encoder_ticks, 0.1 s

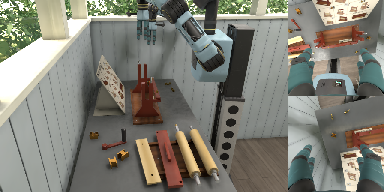R joints 151 79 -124 111 -71 110 122, 381 -380 349, 0 0 -100, 0 100 0, 112, tips 19 -66 131, 19 66 131, -19 66 131, -19 -66 131. L joints 142 3 -108 69 -37 98 -29, 411 -37 457, 0 1 -100, 0 -100 -1, 112, tips 19 66 131, 19 -66 131, -19 -66 131, -19 66 131. Torso joints 675. Base. Camera 289 1250 705, 8 -90 -44, -100 -9 0
3760,2943,634,3310,1241,3295,3437,112,19,-66,131,19,66,131,-19,66,131,-19,-66,131,3665,2080,815,2830,1627,3162,1717,112,19,66,131,19,-66,131,-19,-66,131,-19,66,131,675,0,0,2048

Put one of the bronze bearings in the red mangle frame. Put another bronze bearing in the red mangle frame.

3760,2942,633,3309,1241,3294,3438,112,19,-66,131,19,66,131,-19,66,131,-19,-66,131,3664,2081,814,2831,1627,3161,1717,112,19,66,131,19,-66,131,-19,-66,131,-19,66,131,675,1,-1,2047
